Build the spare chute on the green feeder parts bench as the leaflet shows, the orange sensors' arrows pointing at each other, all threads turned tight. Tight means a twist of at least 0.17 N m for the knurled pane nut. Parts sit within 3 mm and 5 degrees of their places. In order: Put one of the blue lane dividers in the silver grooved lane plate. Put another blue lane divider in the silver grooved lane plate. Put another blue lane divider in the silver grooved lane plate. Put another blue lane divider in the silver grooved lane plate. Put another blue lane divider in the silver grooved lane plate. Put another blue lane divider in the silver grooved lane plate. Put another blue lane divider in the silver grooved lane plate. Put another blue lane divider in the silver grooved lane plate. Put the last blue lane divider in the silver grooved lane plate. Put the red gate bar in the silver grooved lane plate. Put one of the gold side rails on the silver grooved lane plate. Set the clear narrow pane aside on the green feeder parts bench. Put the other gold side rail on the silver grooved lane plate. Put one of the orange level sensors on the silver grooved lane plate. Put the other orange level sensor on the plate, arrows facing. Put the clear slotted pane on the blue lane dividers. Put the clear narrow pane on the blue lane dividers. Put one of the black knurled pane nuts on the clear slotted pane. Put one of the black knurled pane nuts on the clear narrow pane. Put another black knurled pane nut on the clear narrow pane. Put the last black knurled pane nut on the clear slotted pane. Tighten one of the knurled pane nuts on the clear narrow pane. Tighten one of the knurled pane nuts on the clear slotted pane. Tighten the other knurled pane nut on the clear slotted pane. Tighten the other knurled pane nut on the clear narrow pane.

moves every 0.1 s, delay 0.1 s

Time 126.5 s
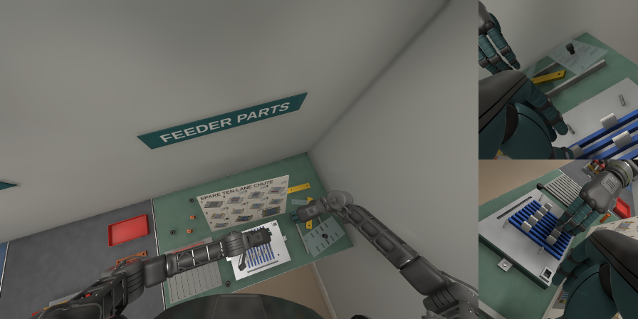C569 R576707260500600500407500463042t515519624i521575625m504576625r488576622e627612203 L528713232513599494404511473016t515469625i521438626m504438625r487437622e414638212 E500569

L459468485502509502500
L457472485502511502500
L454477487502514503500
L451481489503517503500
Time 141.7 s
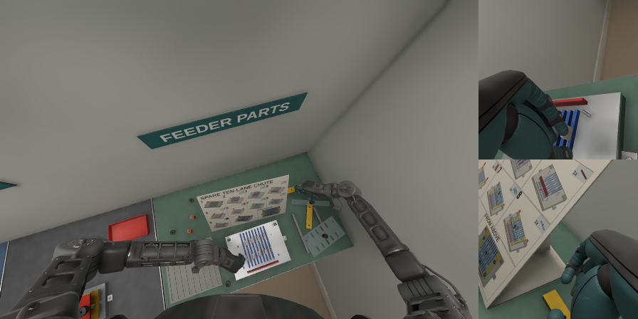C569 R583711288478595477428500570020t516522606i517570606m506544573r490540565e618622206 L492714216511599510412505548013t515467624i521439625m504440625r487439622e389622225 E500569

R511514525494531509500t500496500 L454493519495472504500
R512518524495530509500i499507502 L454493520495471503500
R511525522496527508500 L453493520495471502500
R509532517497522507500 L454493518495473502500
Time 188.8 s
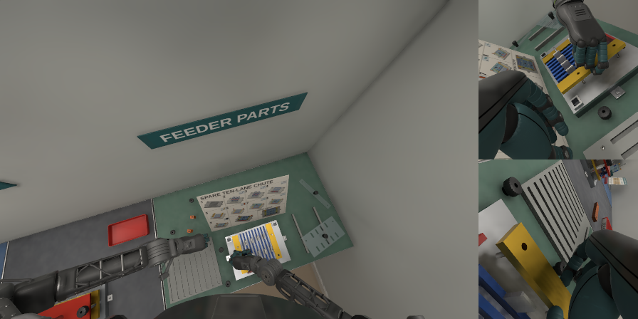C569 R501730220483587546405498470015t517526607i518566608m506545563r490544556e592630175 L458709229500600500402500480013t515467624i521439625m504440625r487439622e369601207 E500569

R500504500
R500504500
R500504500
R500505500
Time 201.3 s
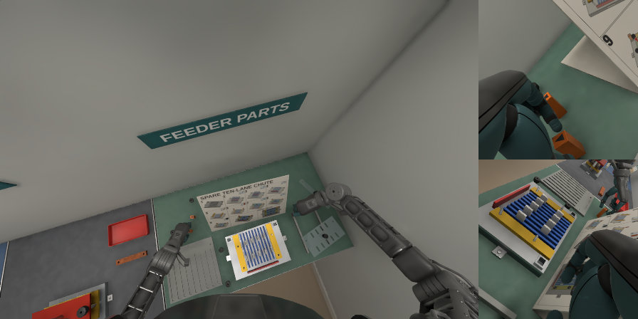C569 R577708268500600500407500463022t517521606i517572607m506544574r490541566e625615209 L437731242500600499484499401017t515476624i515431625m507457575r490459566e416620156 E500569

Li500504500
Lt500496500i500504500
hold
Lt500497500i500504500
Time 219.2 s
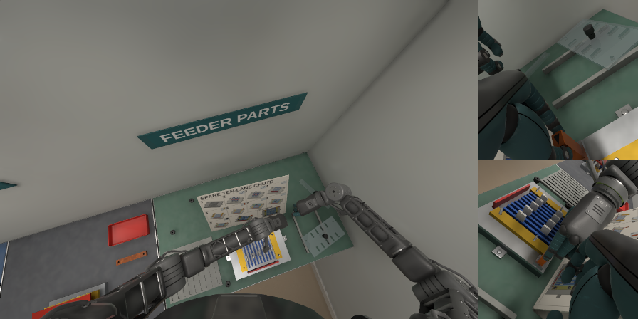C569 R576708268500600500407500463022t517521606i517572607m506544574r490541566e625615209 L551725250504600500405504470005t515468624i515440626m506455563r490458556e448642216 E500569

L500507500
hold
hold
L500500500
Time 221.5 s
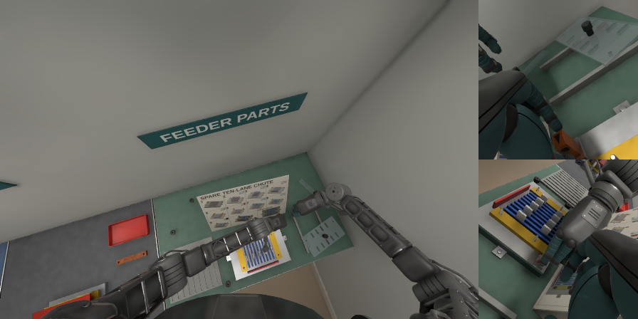C569 R577708268500600500407500463045t518510620i517589623m505550601r490541566e625615209 L551727250504600500405504470018t515476624i515430626m507456574r490460566e449642216 E500569

Ri506513502m500554524
Rt498490500i506506500m502532506
Rt498496499m502515500
hold
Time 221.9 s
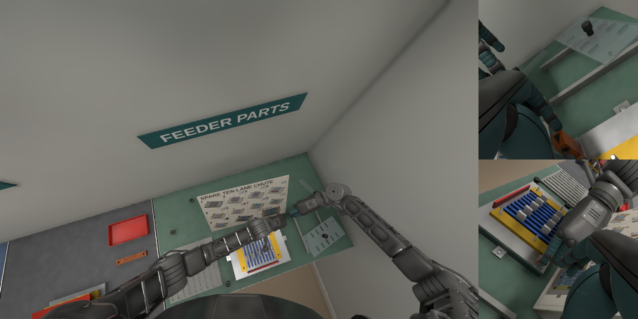C569 R577708268500600500407500463096t516489623i524605625m506603625r490541566e625615209 L551727250504600500405504470018t515476624i515430626m507456574r490460566e449642216 E500569

hold
Rt500499500
hold
hold
hold
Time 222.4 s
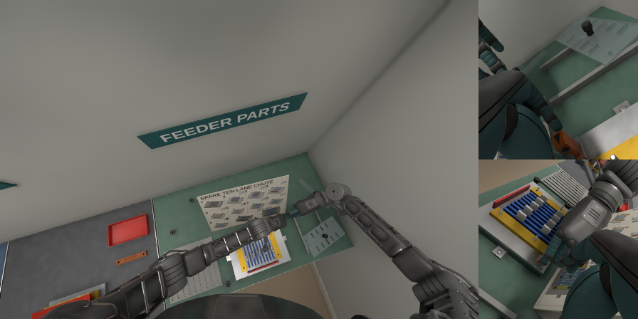C569 R577708268500600500407500463096t515487623i524604625m507606625r490541566e625615209 L551727250504600500405504470018t515476624i515430626m507456574r490460566e449642216 E500569

R505502504500505500500t500506501i500495500m500493500 L499487500
R510503507500510500500t500512501i500488500m500487500 L495475499500501501500
R514504509500515500500t500514501m500487500 L478476497500503501500
R516505509500518500500t500513500i500494498m500488500 L460485494500505501500
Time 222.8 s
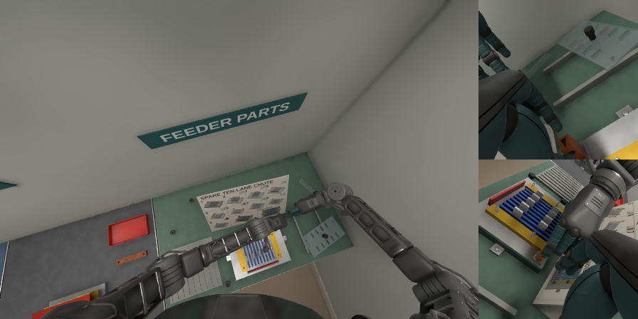C569 R579709270500600500404500471083t515497624i524594627m506596625r490541566e626615208 L550720250504600501405504471018t515476624i515430626m507456574r490460566e442642215 E500569

R516505506500519500500t500513500i500491499m500488500 L447491493500506501500
R517505501500519500500t500513500i500487500m500488500 L446492493500507501500
R518505497500519499500t500512500i500487500m500488500 L447493494500507500500
R518505493501519500500t500510500i500488500m500489500 L447493494500507501500
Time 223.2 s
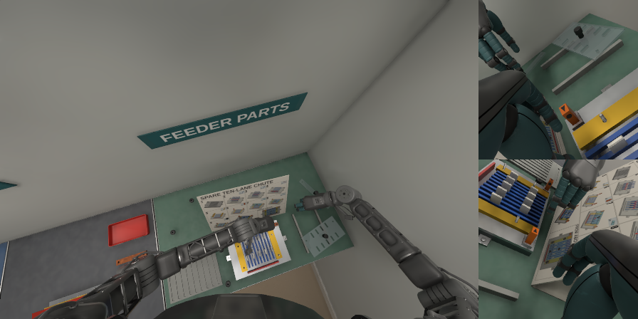C569 R586711271500600500400500499053t515513624i524581625m506581625r490541566e627613203 L528716247503600501402503479018t515476624i515430626m507456574r490460566e420639216 E500569

R518505489501519500500t500501500i500499500m500499500 L446493493500507501500
R519505486500519500500t501505499i500497500m500498499r500500499 L447493492499507501500
R518505485500519500500t500503500i500497500m500497500r500499500 L446493493499506501500
R518505482500519500500 L446493494500506501500
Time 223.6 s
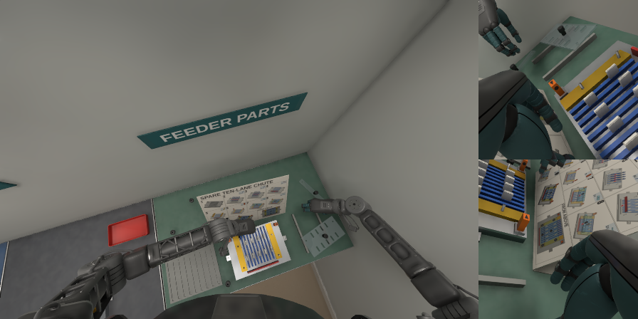C569 R594713267500600500404500526040t515520624i524574625m506575625r490541565e629609194 L506713244502600500401502489018t515476624i515430626m507456574r490460566e399631218 E500569

R518504480500518500500t500503500m500498500 L446494493500507501500
R518504479500518499500t500499500i500501500 L447493494500507501500
R519504478500519499500t500505500i500498500m500498500r500501499 L447493494499507501500
R519505475500519500500t500499500i500500501m500501500r500501500 L448493493499506501500
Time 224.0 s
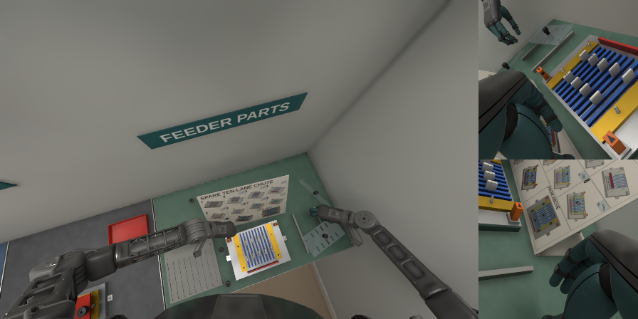C569 R602715258500600500414500551035t515522624i524572625m506571625r490540566e629604183 L484710242501600501400501499018t515476624i515430626m507456574r490460566e382617220 E500569

R519505474501519500500t500505499i500497500m500498500r500500499 L454494494500505501500
R519505472500519500500t500498500i500501500m500501500r500500501 L463495495500504501500
R519504471500519500500 L479498497500503500500
R518505474500518500500i500501500
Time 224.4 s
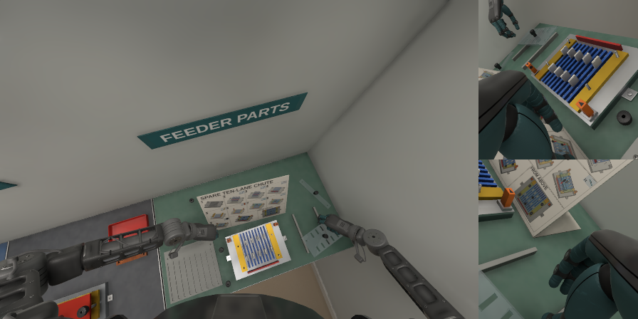C569 R611717246499600500434500575033t515524624i524571625m506571625r490540566e625602171 L465708239500600500400500506018t515476624i515430626m507456574r490460566e373605221 E500569

R515511478500515499500
R511516485500510499500
R505512492500505500500
R502504498500502500500
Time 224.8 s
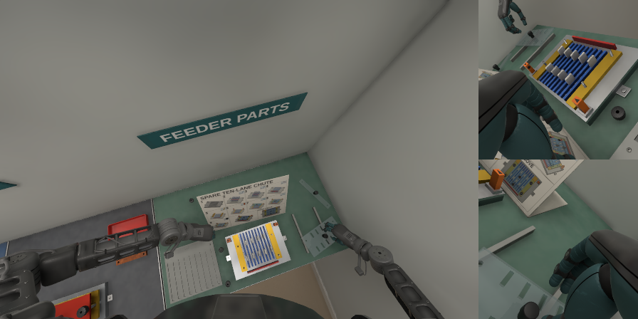C569 R615722239500600500447500585034t515523624i524571625m506572625r490540566e618605165 L465708239500600500400500506018t515476624i515430626m507456574r490460566e373605221 E500569

hold
R500500500
R499501499
R497506497500501500500
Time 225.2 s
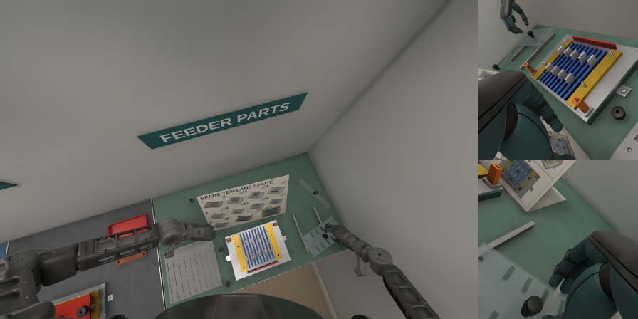C569 R616722239500600500447500585034t515523624i524571625m506572625r490540566e618605165 L465708239500600500400500506018t515476624i515430626m507456574r490460566e373606221 E500569

R494511496500502500500
R494514495500502500500
R497514497
R499513498500501500500
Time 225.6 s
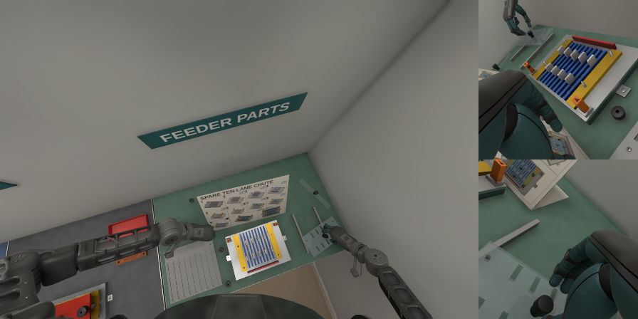C569 R614727237500600500449500586034t515523624i524571625m506572625r490540566e615609164 L465708239500600500400500506018t515476624i515430626m507456574r490460566e373606221 E500569

R499512500
hold
R500503500
hold
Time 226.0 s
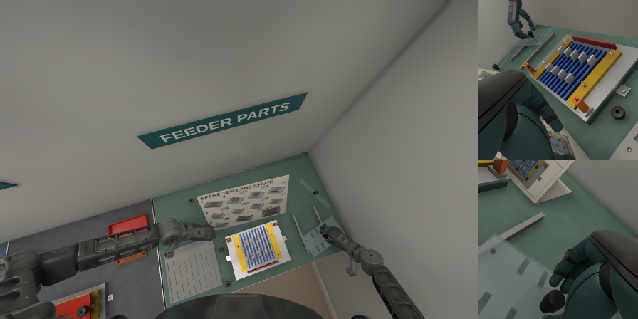C569 R613731237500600500450500587034t515523624i524571625m506572625r490540566e613612165 L465708239500600500400500506018t515476624i515430626m507456574r490460566e373605221 E500569

R500500500
hold
hold
hold
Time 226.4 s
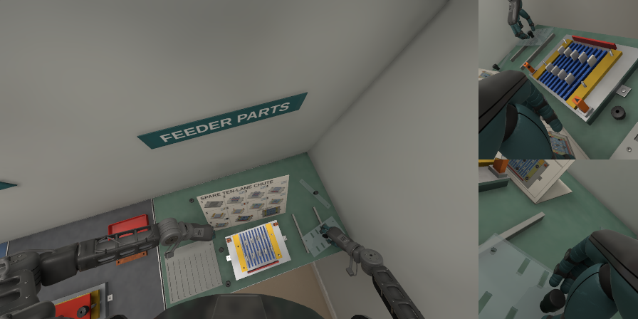C569 R614731237500600500450500587034t515523624i524571625m506572625r490540566e613612165 L465708239500600500400500506018t515476624i515430626m507456574r490460566e373606221 E500569

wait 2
Rt500512500i500488500m500489500
hold
Rt500510500i500494500m500489500
Rt500498500i500498499m500495500
R501500500t500504498i499495498m500499499
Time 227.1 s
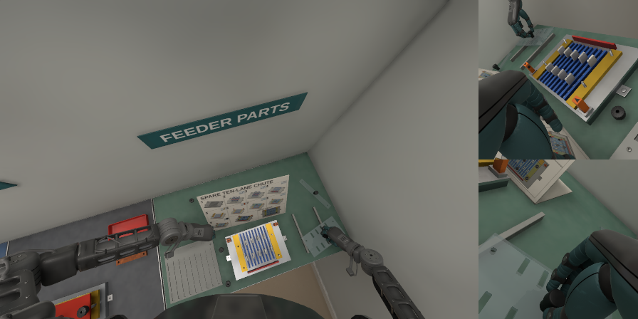C569 R614731237500600500450500587017t515531625i524563626m507561626r490540566e613612165 L465708239500600500400500506018t515476624i515430626m507456574r490460566e373606221 E500569

Rt501512496i499492498m500497498r500500497
Rt501515496
Ri499493498m499496498r500500497
R499496501i499492498m499495498r500500497
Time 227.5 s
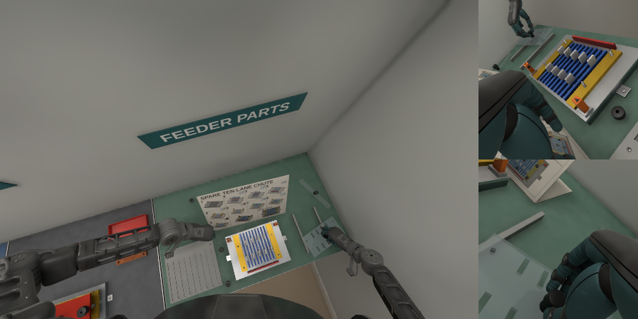C569 R614731237500600500450500587015t515532624i524562626m507561625r490540564e613612165 L465708239500600500400500506018t515476624i515430626m507456574r490460566e373605221 E500569

R499489501t502514496
R500479500i498491497r500500497
R501470500r500501497e517473491
R500467500t502515496i498490497m500495498e518470492
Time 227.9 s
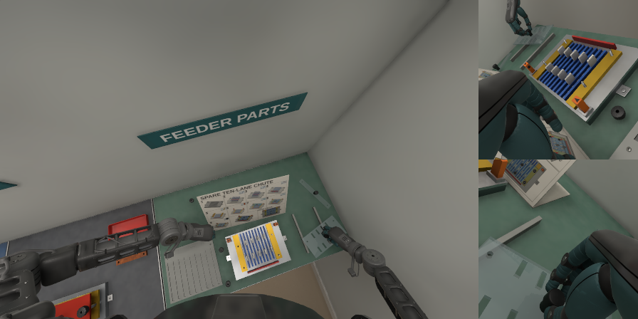C569 R614725237500600500450500587014t515532624i524562626m506560625r490541560e617605163 L465708239500600500400500506018t515476624i515430626m507456574r490460566e373606221 E500569

R500469501t502517494i498489496m500494497r500501497e515473494
R499479500e510481496
R499490500i498488496r500501498e505491499
Rt503517494r500501499e501498500
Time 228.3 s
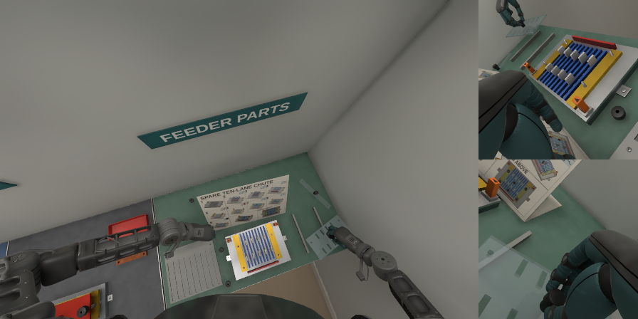C569 R614714237500600500450500587013t514533624i524561626m506560624r490542557e621597161 L465708239500600500400500506018t515476624i515430626m507456574r490460566e373606221 E500569

hold
hold
hold
hold
R500500500
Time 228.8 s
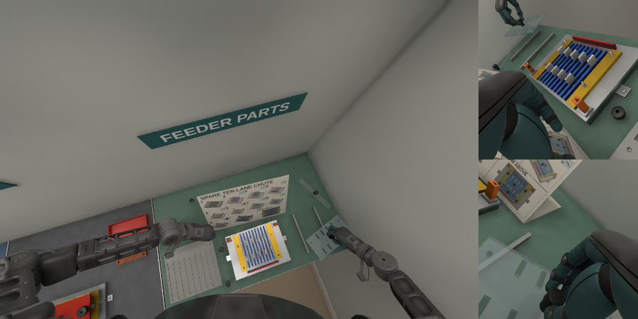C569 R614714237500600500450500587013t515533624i525561626m506560624r490543556e621597161 L465708239500600500400500506018t515476624i515430626m507456574r490460566e373606221 E500569

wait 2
R486500498501501500500
R471500496501503500500e503494499
R456500493500504501500
R450500495500504501500
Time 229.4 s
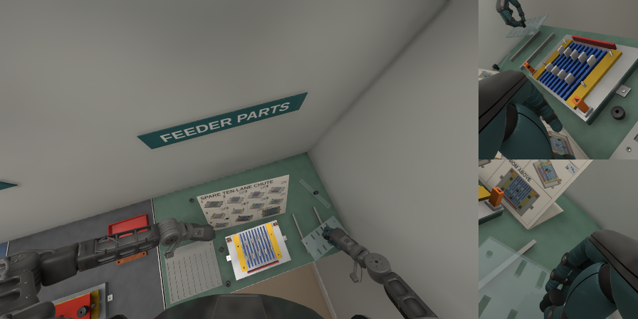C569 R603714236500600501453499588013t515533624i525561626m506560624r490543556e623595162 L465708239500600500400500506018t515476624i515430626m507456574r490460566e373606221 E500569

R448500495500504501500e539484550
R454499494501504501500e531491550
R458499492500505500500e512503529
R451500491500505501500e496516508
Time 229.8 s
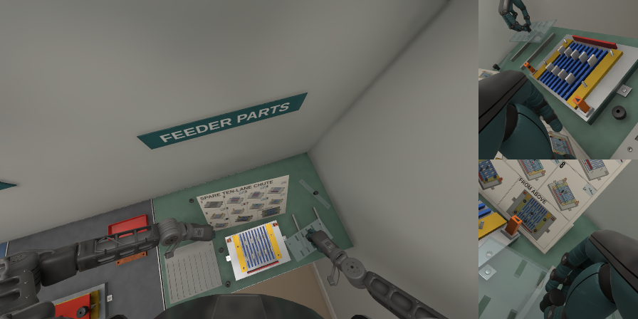C569 R583714233499600501459498591013t515533624i525561626m506560624r490543556e634592178 L465708239500600500400500506018t515476624i515430626m507456574r490460566e373605221 E500569

R447500492500505501500e488523497
R446499492500504501500t503517494i497487496e482526491
R445499492500504501500e477527487
R445500493500505501500e473529485
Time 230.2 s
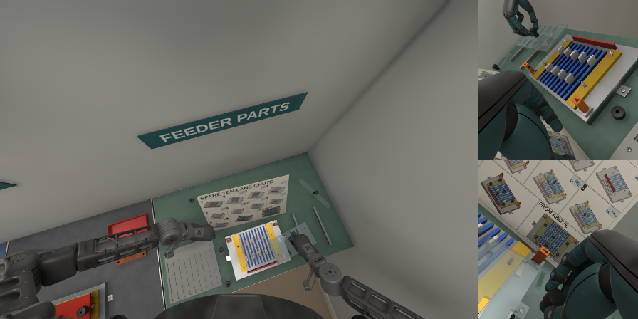C569 R561714230498600501465498594013t515533624i525561626m506560624r490543556e627602175 L465708239500600500400500506018t515476624i515430626m507456574r490460566e373605221 E500569

R445500493500505501500e469529484
R446500493500505500500
R447500493500505500500
R446500493501505501500
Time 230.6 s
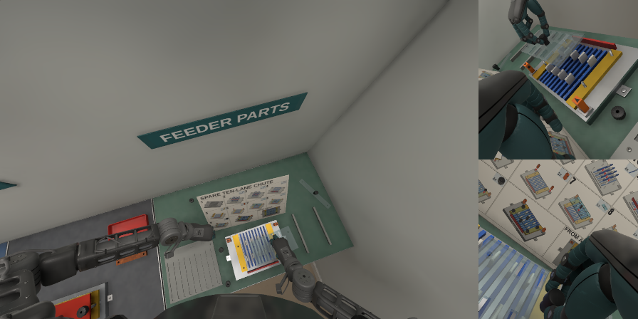C569 R538714227498600502472498596013t515533624i525561626m506560624r490543556e613614169 L465708239500600500400500506018t515476624i515430626m507456574r490460566e373606221 E500569

R455505493501504501500
R470514495
R486516498500501501500
R495509499
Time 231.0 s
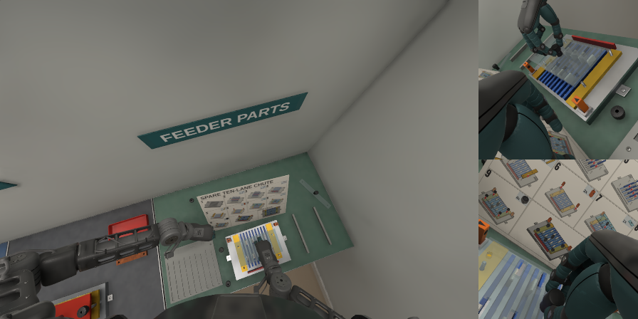C569 R520723226497600503475497597013t515533624i525561626m506560624r490543556e597625166 L461712239500600500400500506018t515476624i515430626m507456574r490460566e369609220 E500569

hold
R500500500
hold
R501501500t504517494i496487495m500495498
R503503500500500501500
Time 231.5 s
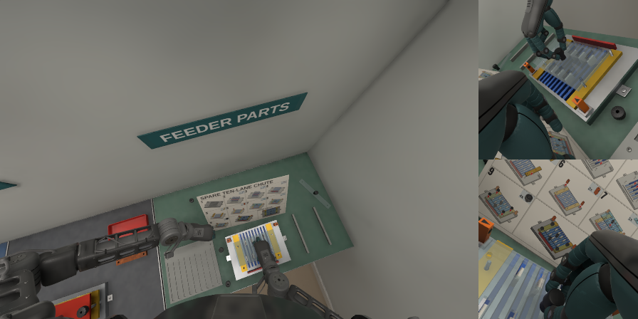C569 R524719225496600502476497597013t515533624i525561626m506560624r490543556e600621166 L465708239500600500400500506018t515476624i515430626m507456574r490460566e373605221 E500569

R504503500
R503501500501500501500
hold
hold
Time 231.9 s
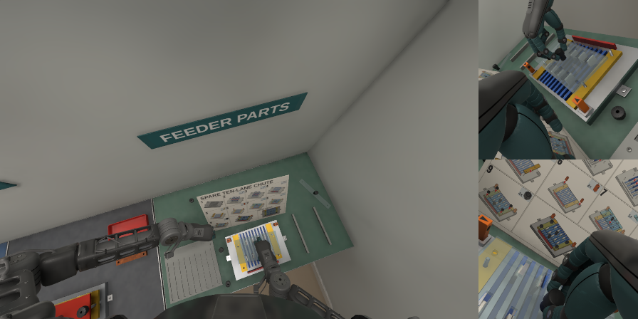C569 R525720225495600503476496597014t516532624i523562626m506560624r490543556e601621166 L465708239500600500400500506018t515476624i515430626m507456574r490460566e373605221 E500569

R500500501
R500500501500499500500
R500499501500497501500
R500499501499495501500t502517494m500496499
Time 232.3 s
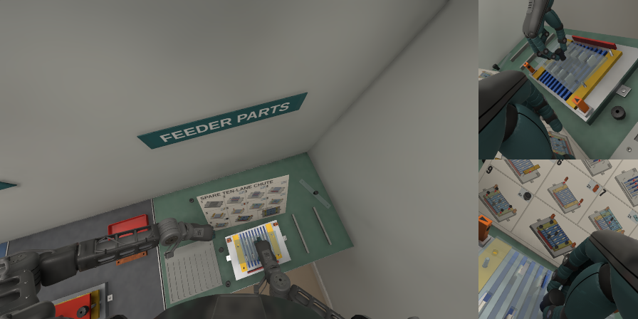C569 R525721226495600503475496597014t516532624i523562626m506560624r490543556e602621167 L465708239500600500400500506018t515476624i515430626m507456574r490460566e373605221 E500569

R500499501499494501500
R500499500500495501500
R500499499500497500500
hold
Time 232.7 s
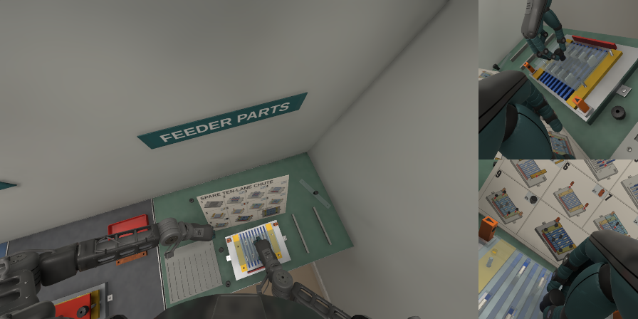C569 R525720226493600502468496595014t516532624i523562626m506560625r490543556e604621169 L465708239500600500400500506018t515476624i515430626m507456574r490460566e373605221 E500569

hold
hold
R500500500t501517494
R499501501501501499500e494500495
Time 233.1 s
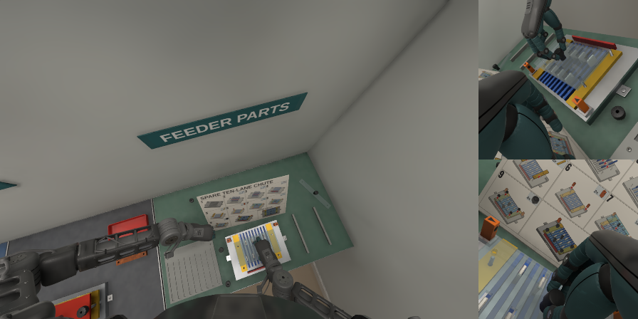C569 R525720226494600502468496595014t516532624i523562626m506560625r490543556e604621169 L465708239500600500400500506018t515476624i515430626m507456574r490460566e373605221 E500569

R499501501501501498500
R499501499
R500501500
R500502500
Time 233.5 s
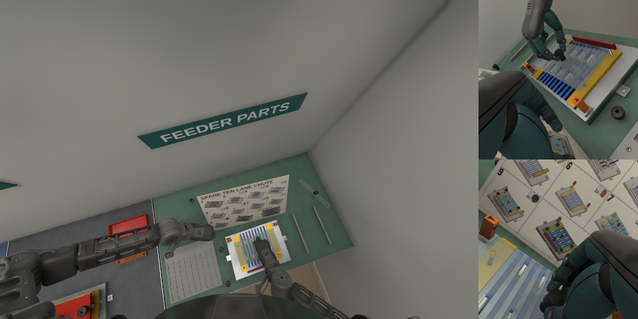C569 R525721226495600503468496595014t515532624i523562626m506560625r490543556e602621168 L465708239500600500400500506018t515476624i515430626m507456574r490460566e373606221 E500569

R500503500
R500504500
R500505500
R500506500
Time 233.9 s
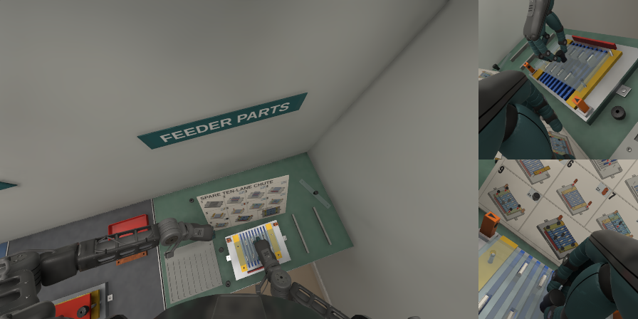C569 R524723226495600503469496595014t515532624i523562626m506560625r490543556e601622168 L465708239500600500400500506018t515476624i515430626m507456574r490460566e373606221 E500569

R500506500
R500506500
R501506500
R501499500
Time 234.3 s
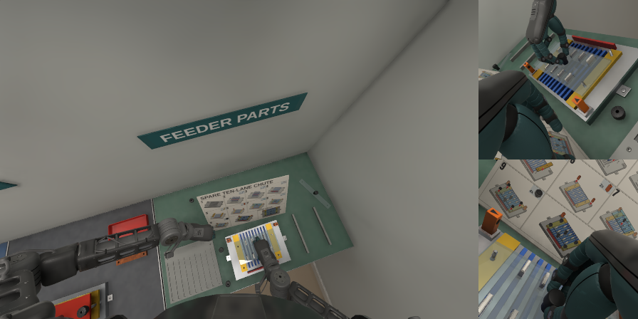C569 R524725226495600503468495595013t515532624i523561626m506559624r490543556e600623168 L465708239500600500400500506018t515476624i515430626m507456574r490460566e373606221 E500569

hold
hold
hold
hold
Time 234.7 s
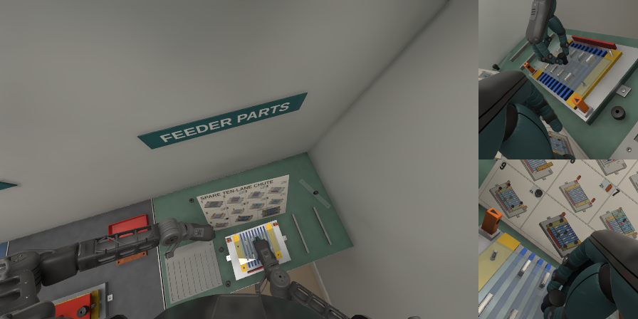C569 R524724226495600503468496595014t515532624i523561626m506559624r490543556e601623168 L465708239500600500400500506018t515476624i515430626m507456574r490460566e373606221 E500569

hold
R501500500
R501500499500501500500
hold
R501500498500501500500
R501500499500501500500t500517494i499487495m501497499
hold
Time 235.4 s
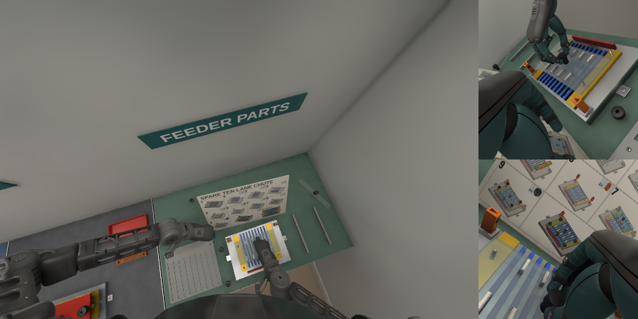C569 R525724225496600503470496595014t515532624i523562626m506560625r490543556e600623167 L465708239500600500400500506018t515476624i515430626m507456574r490460566e373606221 E500569

R499500500
hold
hold
hold
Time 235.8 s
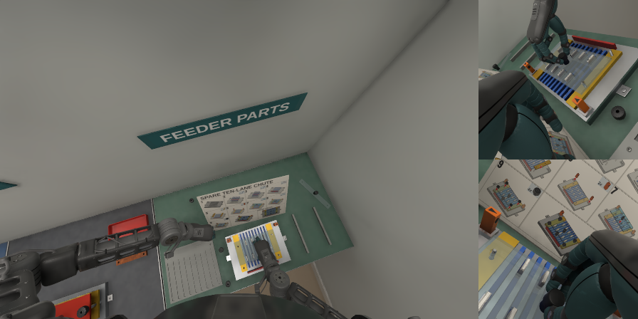C569 R524725225496600503470496595014t515532624i524561626m507560625r490543556e600623167 L465708239500600500400500506018t515476624i515430626m507456574r490460566e373606221 E500569

hold
R500502500
R500504500
R500505500500500499500
R501505500
hold
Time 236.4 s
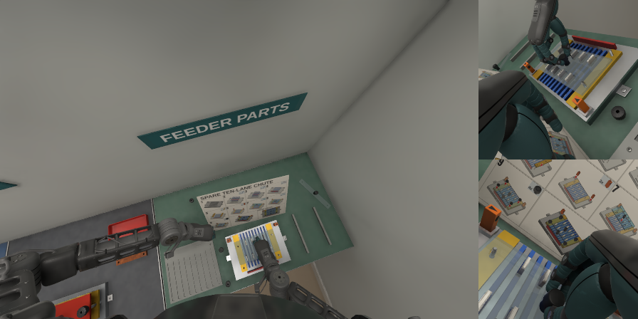C569 R524726226496600503471496595014t515532624i524561625m507560625r490543556e599623168 L465708239500600500400500506018t515476624i515430626m507456574r490460566e373606221 E500569

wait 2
Rt501513497i498490497m500497499
R500500500500500500500t500504499i499497499m500499500
Rt500499500i500501500m500501500
Rt500497500i500503500m500503500
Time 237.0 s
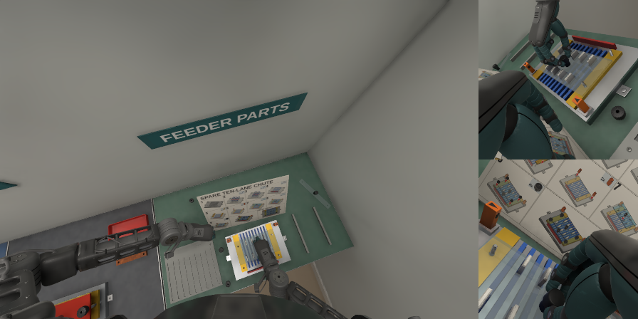C569 R525727226496600503471496596016t515531624i525563626m507560625r490543556e599624168 L465708239500600500400500506018t515476624i515430626m507456574r490460566e373606221 E500569

Rt500495500i500505500m500505500
Rt500493500i499506499m500508500r500498504
Rt500492500m500506500r500497506
Ri500501500m500503500r500498506
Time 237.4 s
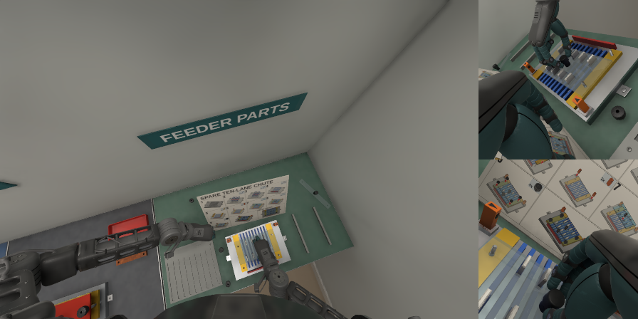C569 R524727226496600503471496595024t515529624i524568625m507567625r490541558e599624168 L465708239500600500400500506018t515476624i515430626m507456574r490460566e373606221 E500569

Rt499492501r500500505
Rr500500504
Rt499492501
Rt499492502
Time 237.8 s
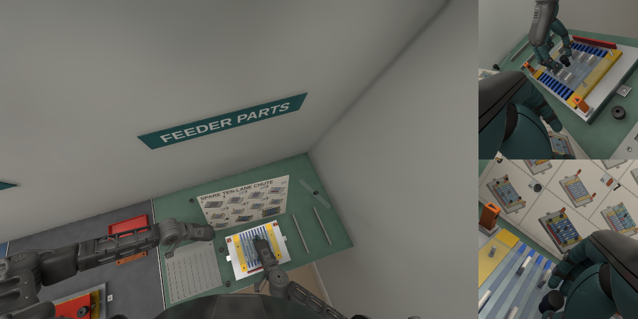C569 R524727226496600503471496595027t515527623i524568625m507569625r490540565e599624168 L465708239500600500400500506018t515476624i515430626m507456574r490460566e373606221 E500569

Rt499491502r500500501
R501499497t499488502i499503500m500503501
R502489498500501500500t499487501m500503500
R506478500500504500500t499487501
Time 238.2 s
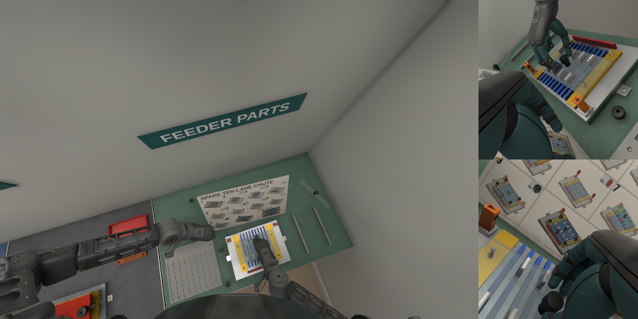C569 R524726226496600504471496596031t515524624i524570625m507570625r490540566e600623167 L465708239500600500400500506018t515476624i515430626m507456574r490460566e373606221 E500569

R520480512500514500500t500497500i500501500
R535490524500526500500t500506499
R545497529499532499500t501508499
R546498529499534499500
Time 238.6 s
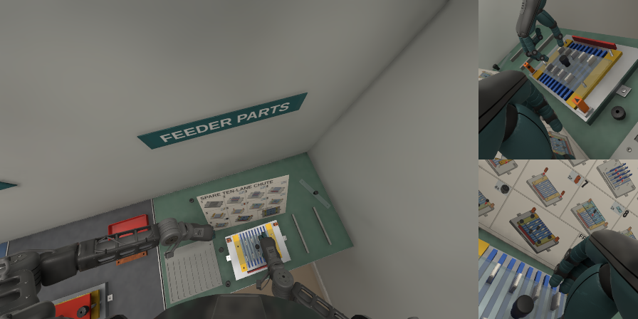C569 R535719232497600504496496600038t515519625i523571625m507572625r490540566e601620164 L465708239500600500400500506018t515476624i515430626m507456574r490460566e373606221 E500569

R546499530500534499500e485503492
R546499530500534500500t500501500e482506494
R546499531500534499500
R546499533500534499500
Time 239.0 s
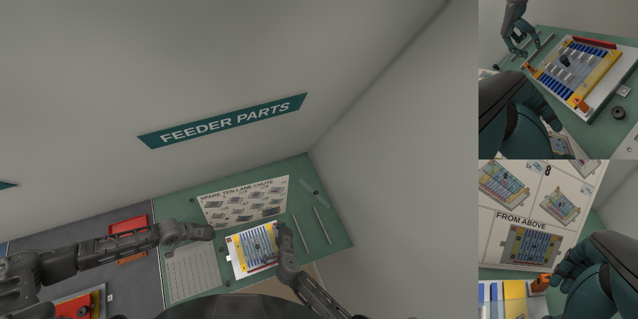C569 R554719244499600503543498590035t515522624i523571625m507572625r490540566e594622162 L465708239500600500400500506018t515476624i515430626m507456574r490460566e373606221 E500569

R545499533500533499500
R545499533499533500500
R545500534499533500500
R544500535500533499500
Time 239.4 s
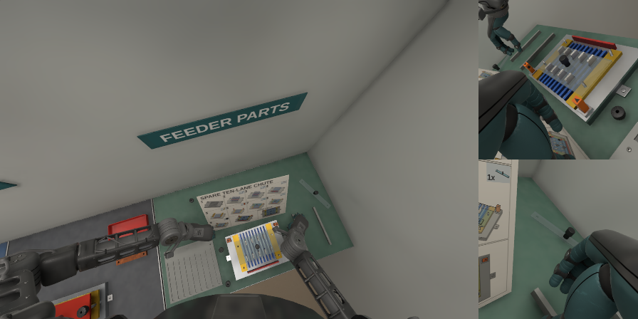C569 R574719258500600502580499559035t515522624i523571625m507572625r490540566e586629168 L465708239500600500400500506018t515476624i515430626m507456574r490460566e373606221 E500569

R544500535500533499500
R543500535499533500500
R543500536499532500500
R542501537500531500500
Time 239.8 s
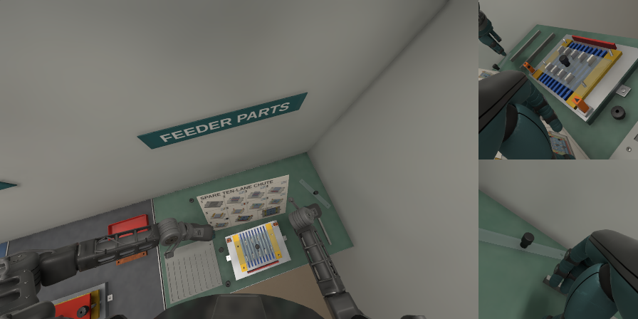C569 R592719272500600501599499516035t515522624i523571625m507572625r490540566e577638185 L465708239500600500400500506018t515476624i515430626m507456574r490460566e373606221 E500569

R541502538500531500500
R538504536500530500500
R527513526500521500500
R514522513499511500500
